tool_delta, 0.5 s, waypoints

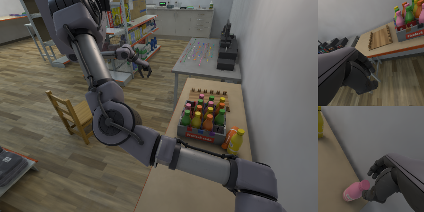R 267 525 122, 0 100 0, 98 0 20, 39, tips 15 20 125, 23 74 125, 5 74 125, -11 40 66, -27 38 59. L -113 531 1034, 7 99 -10, -98 5 -17, 20, tips 15 -29 124, 22 -64 125, 5 -65 125, -11 -41 66, -27 -38 60. Base. Camera 1496, -1 62 78, 100 2 0

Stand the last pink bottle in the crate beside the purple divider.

R499501509500500501499t500502500i500500500m500500500r500500500l500501500 L500500500500500500501t500500500i500499500m500500500r500500500l500500500 B500500500
